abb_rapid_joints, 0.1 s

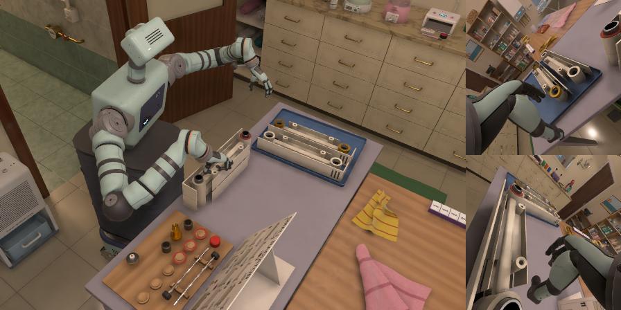R joints 61 67 -27 126 104 -95 57, 475 -170 987, 1 1 -100, 79 61 1, 30, tips 13 10 91, 13 69 92, 5 36 62. L joints 36 72 9 125 111 -116 70, 464 325 1014, 0 0 -100, -98 18 0, 66, tips 13 0 104, 18 -79 105, 3 -78 106. Torso joints 182. Base. Camera 821 -1034 1968, -23 68 -69, 93 36 4
T_ROB_R: MoveAbsJ [61.3,67.4,-26.9,125.7,104.0,-95.0,56.7], vmax, fine, tool0;
T_ROB_R: g_MoveTo 30.1;
T_ROB_R: Set_thumb [12.8,10.1,91.1];
T_ROB_R: Set_index [12.7,69.3,91.6];
T_ROB_R: Set_middle [5.2,36.3,62.3];
T_ROB_L: MoveAbsJ [35.9,71.6,8.8,124.9,111.2,-116.1,69.8], vmax, fine, tool0;
T_ROB_L: g_MoveTo 65.9;
T_ROB_L: Set_thumb [13.1,-0.1,104.4];
T_ROB_L: Set_index [17.6,-78.7,105.4];
T_ROB_L: Set_middle [3.4,-78.5,105.6];
Set_torso [182.3];
Set_base [0.0,0.0,0.0];

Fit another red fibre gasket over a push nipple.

T_ROB_R: MoveAbsJ [51.0,74.1,-18.6,124.5,107.1,-90.5,46.1], vmax, fine, tool0;
T_ROB_R: g_MoveTo 30.4;
T_ROB_R: Set_thumb [12.7,10.0,91.2];
T_ROB_R: Set_index [12.5,69.4,91.6];
T_ROB_R: Set_middle [5.2,36.3,62.4];
T_ROB_L: MoveAbsJ [36.0,71.5,8.6,124.8,111.0,-116.2,69.8], vmax, fine, tool0;
T_ROB_L: g_MoveTo 65.8;
T_ROB_L: Set_thumb [13.0,-0.2,104.3];
T_ROB_L: Set_index [17.6,-78.6,105.4];
T_ROB_L: Set_middle [3.4,-79.0,105.6];
